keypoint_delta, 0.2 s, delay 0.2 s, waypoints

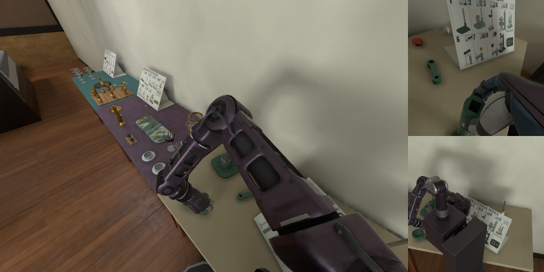R 2 561 242, 16 90 41, 78 14 -61, 27, tips 13 19 104, 20 58 105, 4 60 105, -8 34 49, -18 33 44. Base. Head -14 43. Camera 707, 0 68 73, 100 0 0

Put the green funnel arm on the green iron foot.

R501495501511503489487499507t502525491i498487496m500488496r500500500l500501500 B500500500
